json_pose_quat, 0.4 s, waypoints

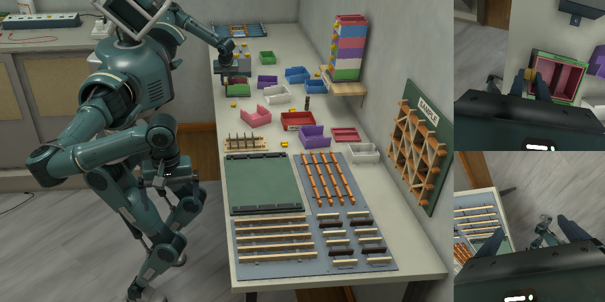R 343 -489 246, 1 0 -100, -90 -43 -1, 110. L 205 523 56, -9 29 -95, 96 29 0, 21. Base. Camera 684 -1199 960, -22 78 -59, 97 26 -1
{"right": {"position": [0.343, -0.489, 0.246], "rotation": [0.003, -0.845, 0.535, -0.001], "gripper": 0.110}, "left": {"position": [0.205, 0.523, 0.056], "rotation": [0.125, -0.589, -0.793, -0.093], "gripper": 0.021}, "base": [0.000, 0.000, 0.000]}

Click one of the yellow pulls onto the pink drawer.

{"right": {"position": [0.343, -0.488, 0.246]}, "left": {"position": [0.205, 0.523, 0.057], "rotation": [0.121, -0.589, -0.794, -0.092], "gripper": 0.031}}
